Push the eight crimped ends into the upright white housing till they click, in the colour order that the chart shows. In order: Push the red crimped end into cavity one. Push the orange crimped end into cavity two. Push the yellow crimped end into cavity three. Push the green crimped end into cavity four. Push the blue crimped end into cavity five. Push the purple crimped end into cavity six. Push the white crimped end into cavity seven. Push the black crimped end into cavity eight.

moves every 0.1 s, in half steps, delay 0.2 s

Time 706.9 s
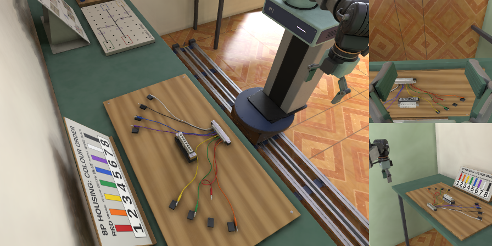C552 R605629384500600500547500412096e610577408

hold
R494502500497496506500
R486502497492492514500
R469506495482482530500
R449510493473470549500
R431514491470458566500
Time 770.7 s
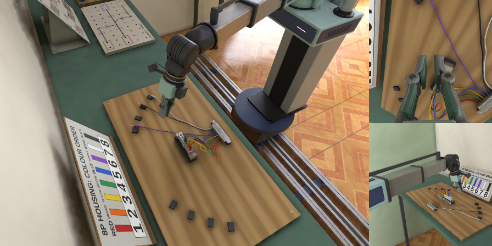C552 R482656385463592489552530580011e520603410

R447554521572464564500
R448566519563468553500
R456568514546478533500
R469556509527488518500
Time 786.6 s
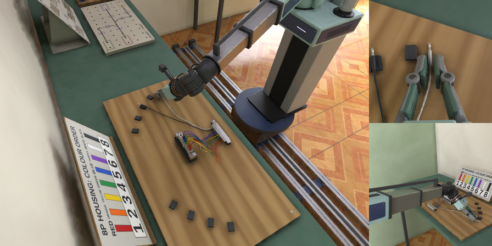C552 R475682433443568546562500578011e525638424

R492500506
R489500509
R489500509
hold
hold
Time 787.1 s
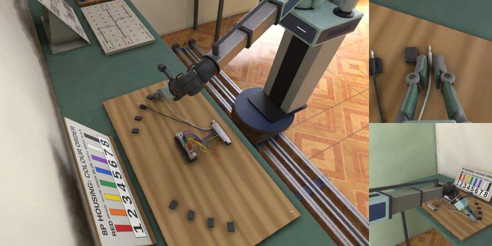C552 R474682434443568546562500578011e524638425

hold
R500500500500500500489
hold
hold
hold
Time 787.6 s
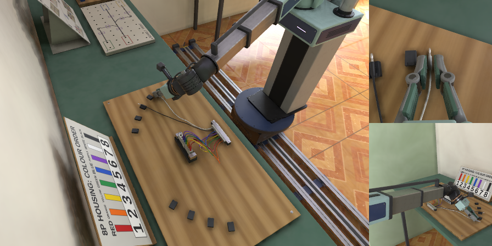C552 R474682434443568546562500578011e523638425

hold
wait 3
R500492500
R501478499499502499500
R501448493494502497500
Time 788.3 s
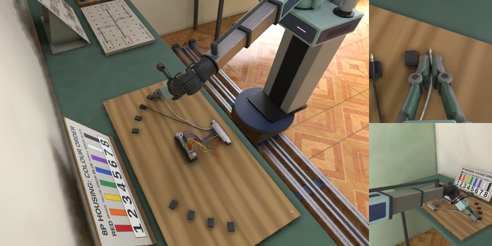C552 R474682434443568546562500578005e523638425

R504418484486504495500
R509392467471508486500
R517382447454512478500
R523388425437514467500
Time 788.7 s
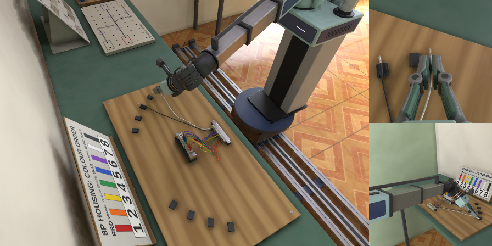C552 R474670432446573542564503577005e522626425

R529402406426516459500
R533422390418516452500
R537438380417516445500
R540454372418514441500
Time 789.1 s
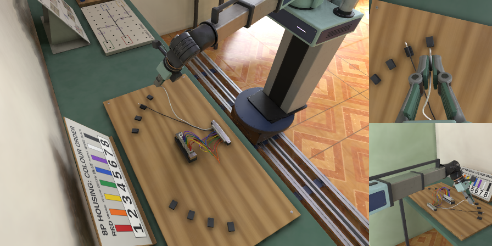C552 R479653418467593514573516567005e516601427

R543468366420514437500
R544486359425512434500
R547508359431510433500
R548542372442506439500
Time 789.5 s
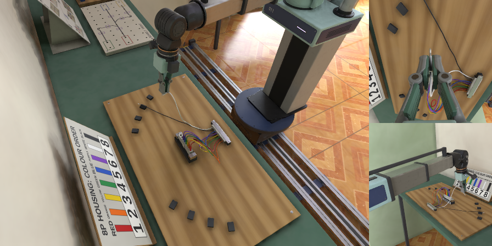C552 R485647399496597477582516554005e505594429

R546568394454504450500
R538586429470502465500
R527586457481502479500
R518568478
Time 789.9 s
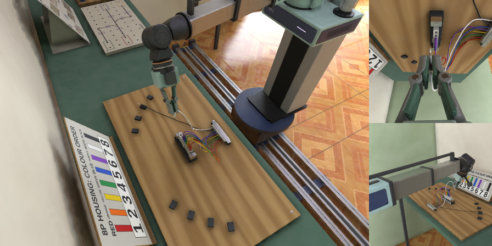C552 R494653379526582448588503548005e498609424

R511544491
R506522497
hold
hold
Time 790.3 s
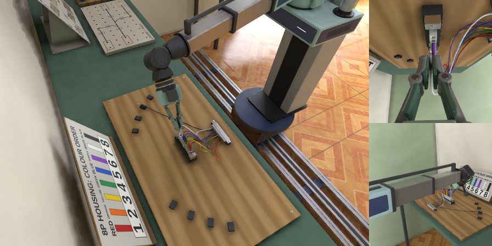C552 R497664375530577443588500547005e499618424

hold
R501502501
R503504503
R506508503
R506510503
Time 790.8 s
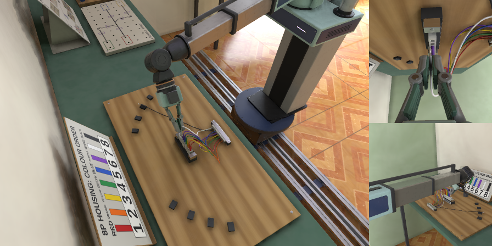C552 R497665375530577444588500547005e499619424

R504514501
R501514501
R501516501
R500516500
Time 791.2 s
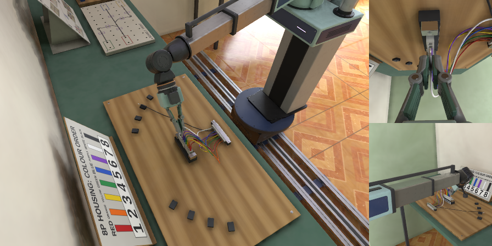C552 R498666376530577444588500547005e500621424

R500516500
R500518500
R500518500
R500520500
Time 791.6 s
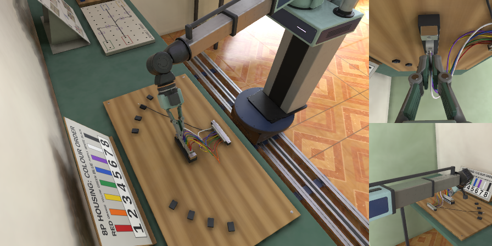C552 R498668376530577443588500547005e499622424

R500524500
hold
hold
R500510500
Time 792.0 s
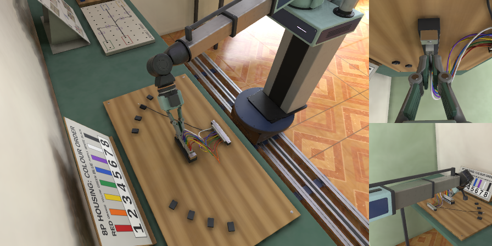C552 R498670376530576443588500547005e499624424

R500504500
R500500500
R500498500
hold
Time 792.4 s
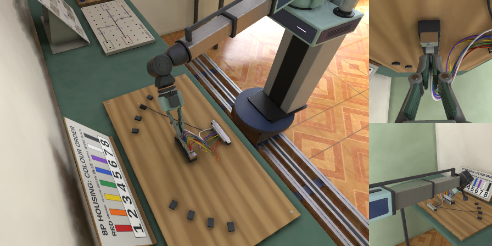C552 R498670376530576443588500547005e499624424

R500498500
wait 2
R500498500
R500498500500500500510
R500498500500500500505
hold
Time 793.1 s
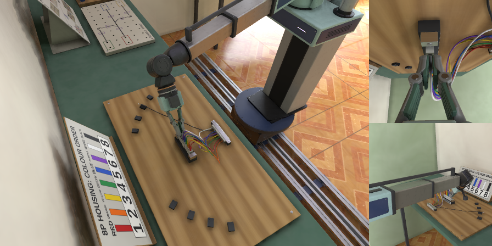C552 R498670376530577444588500547005e499624424

R497490506
R492476514501500501500
R479454533510496513500
R466436553522492529500
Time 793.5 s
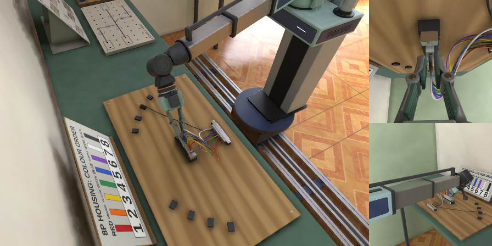C552 R498669376530577444588500547011e499622425

R457434567539488549500
R452440573552486564500
R453458569561482572500
R455472565567480575500
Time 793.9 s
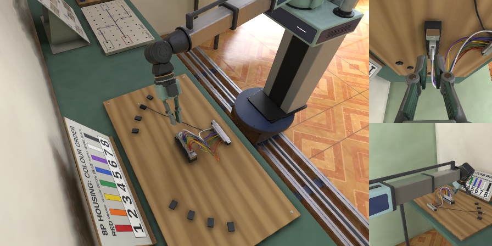C552 R491658386514590460584511553011e502606425

R459486560569478572500
R460494559572478572500
R462506557575478569500
R462518557576476568500
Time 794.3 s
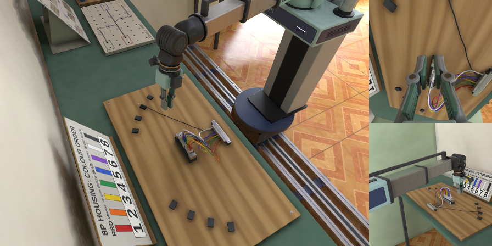C552 R484655396481598490571521567011e515600417

R459536555578478561500
R456554555575480552500
R457562545560484538500
R467560532541490523500
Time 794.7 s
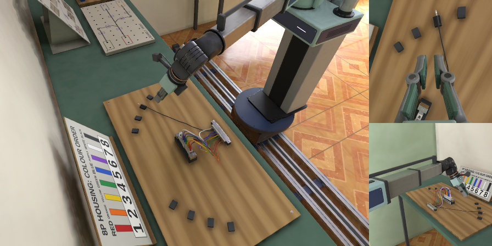C552 R478658405445580524555513583011e526614410

R479546519
R489526509510500504500
hold
hold
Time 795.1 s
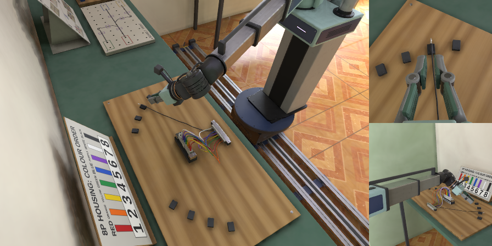C552 R472667410433565537549500587011e526628408

hold
R489512509500498500500
R473526519500496500500
R455544529500494500500
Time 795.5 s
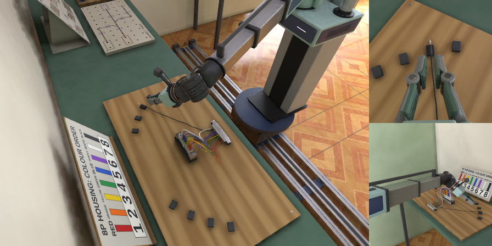C552 R471668411433564538549500587011e525628408

R447554532
R454552528500496500500
R469542518
R483528509
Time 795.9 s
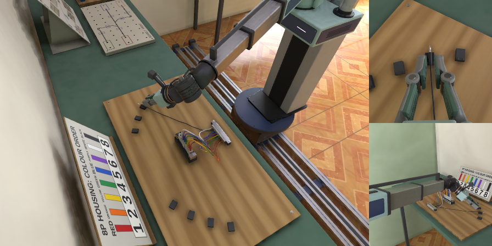C552 R464676415432564536547500588011e519635413

R493518504
R497510503
hold
R500500500
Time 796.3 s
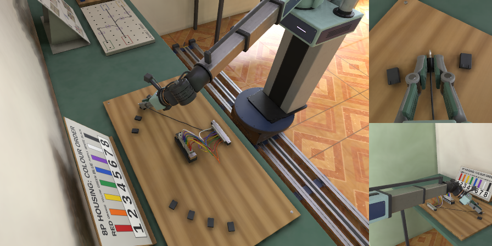C552 R461680417432564536546500589011e517639414

R500500500500500500489
hold
hold
hold
hold
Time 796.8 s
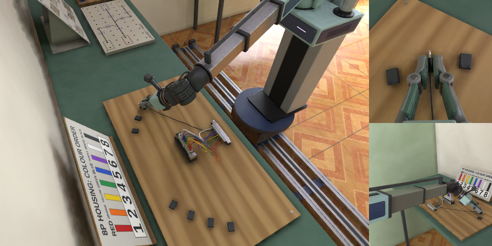C552 R461680417432564536546500589005e517639414

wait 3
R500490500
R501476499499500499500
R504446496493502496500
R508418491486506492500
R518394478470512482500
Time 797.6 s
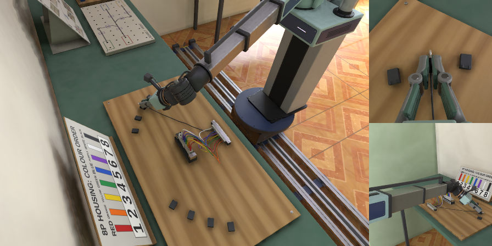C552 R461678416432564535546500589005e517635414

R529382464453518471500
R540392447436522460500
R547410437425524451500
R554432430421526444500
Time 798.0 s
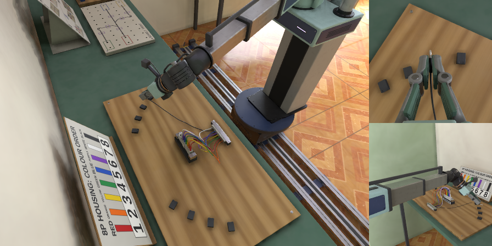C552 R465661413442577527553511584005e514612416

R557448424422524439500
R562462418425524434500
R563474414426520429500
R569492408431518425500
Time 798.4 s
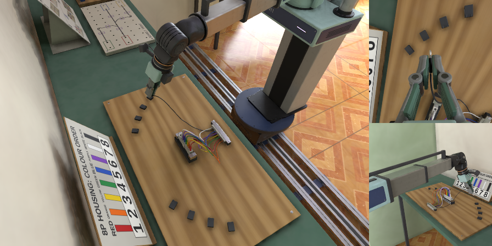C552 R475649400477597490572524565005e507595422

R573510407435516423500
R573542412443512429500
R568568424455508440500
R553586448468506458500
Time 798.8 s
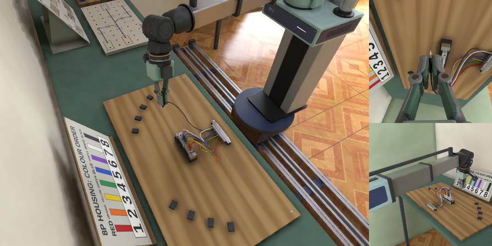C552 R486648386511591459585513552005e498599426

R538586467483504475500
R522568485
R511544494497500494500
R504524499
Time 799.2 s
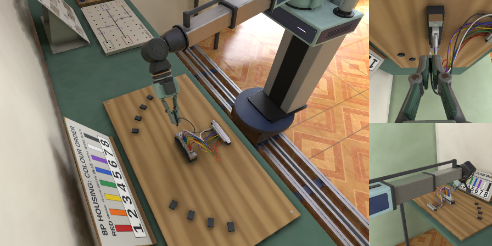C552 R495662378530577444588500548005e497617425

hold
hold
hold
hold
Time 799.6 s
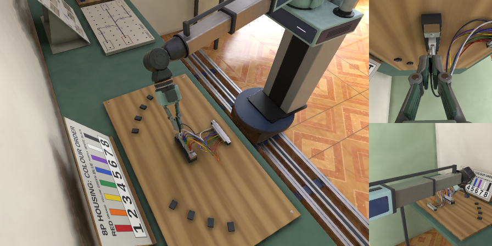C552 R496665377531577444588500548005e497620425

R501502501
R503506503
R506510506
R504512504
R503514503
R501514501
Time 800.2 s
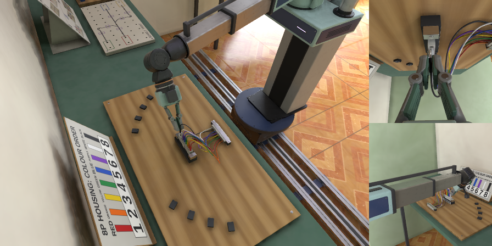C552 R496666378531577444588500548005e498621426

R500514500
R500516500
R500518500
R500520500
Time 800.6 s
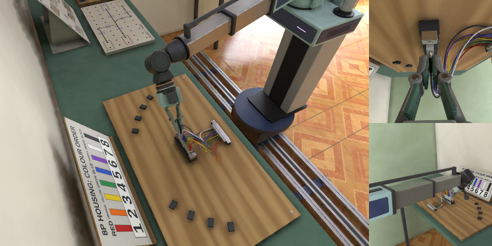C552 R497668378531576443588500548005e498622426

R500518500
R500522500
R500522500
hold
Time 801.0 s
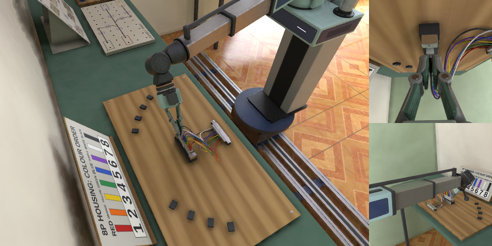C552 R497670378531576443588500548005e498624426

R500510500
R500506500
R500500500
R500496500
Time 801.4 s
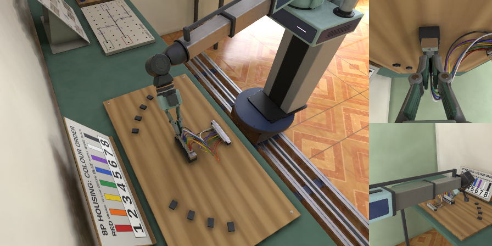C552 R497671378531576443588500548005e498625426

hold
hold
hold
hold
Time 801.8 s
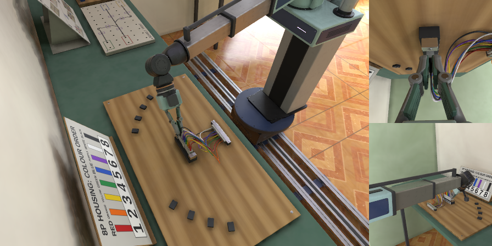C552 R497671378531577444588500548005e498624426

hold
R500496500500500500510
R500496500500500500505
hold
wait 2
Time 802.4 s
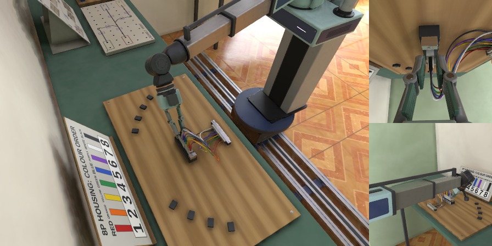C552 R497670378531577444588500548012e498624426

hold
R500498503
R497488509
R492472517501500501500
R481448534504500504500
R474426550509500505513
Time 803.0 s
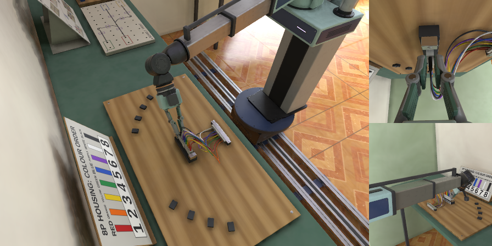C552 R496669379531577444588500548011e498622427

R467410563514500508500
R466402570520500511526
R463404573524500512500
R465412569526500511513
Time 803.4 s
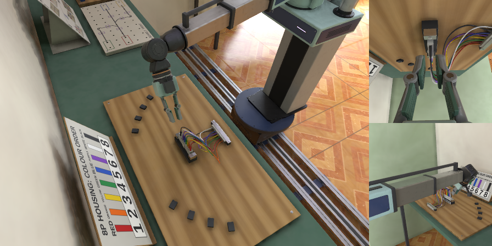C552 R492657387528581448588500548030e495608432

R471430556521500509500
R480450539517500508500
R488474521
R495488509
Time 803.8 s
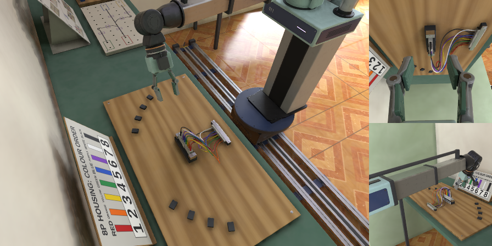C552 R486643398522589459588500548050e494593436

hold
R500500500
hold
hold
